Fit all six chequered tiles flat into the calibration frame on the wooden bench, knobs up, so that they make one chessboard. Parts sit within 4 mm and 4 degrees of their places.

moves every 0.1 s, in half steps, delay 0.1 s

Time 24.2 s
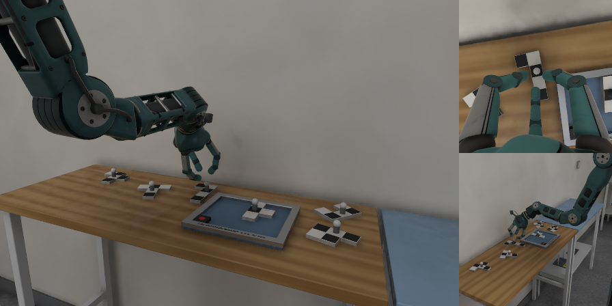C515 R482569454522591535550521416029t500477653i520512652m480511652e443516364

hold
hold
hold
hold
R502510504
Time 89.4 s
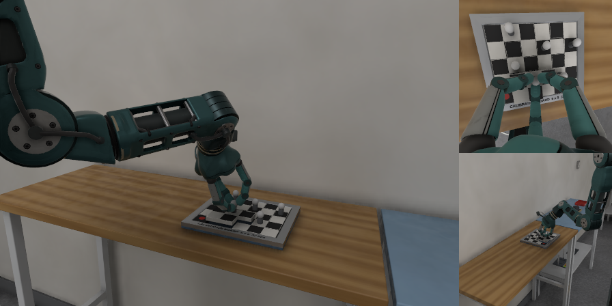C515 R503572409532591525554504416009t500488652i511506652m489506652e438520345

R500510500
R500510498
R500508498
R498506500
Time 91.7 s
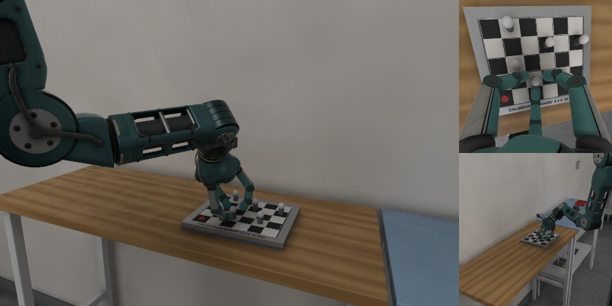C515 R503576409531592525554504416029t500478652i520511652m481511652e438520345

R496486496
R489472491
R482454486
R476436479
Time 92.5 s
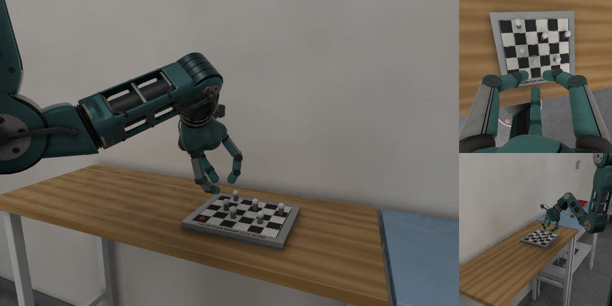C515 R495555402532592525554504416030t500477652i520512652m480512652e432521341

R478454479
R486468486
R491480493
R496490496
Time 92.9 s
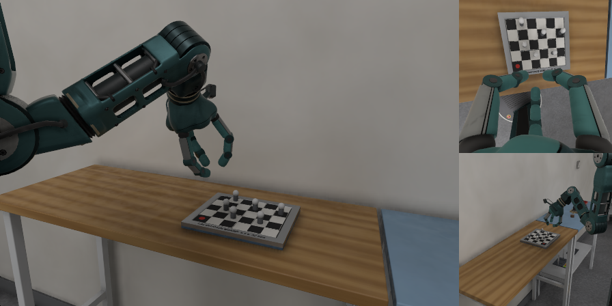C515 R490546398531592525554504416030t500477652i520512652m480512652e429521339

hold
R500500500
hold
hold
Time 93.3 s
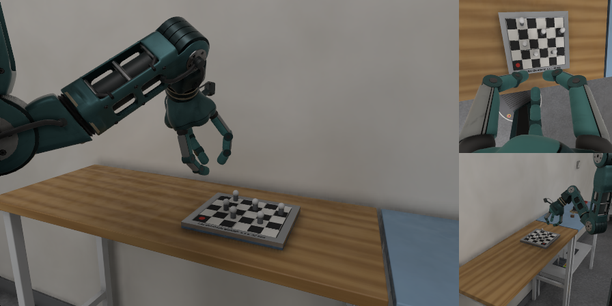C515 R490546398531592525554504416030t500477652i520512652m480512652e429521339

hold
hold
hold
hold
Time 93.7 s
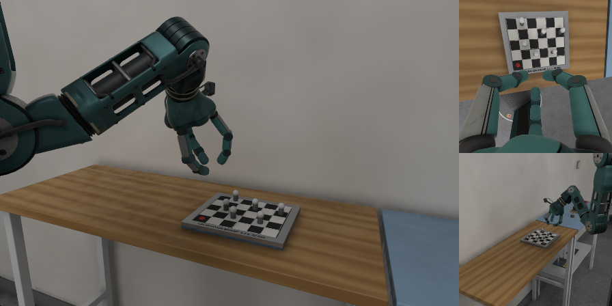C515 R490546398531592525554504416030t500477652i520512652m480512652e429521339

done
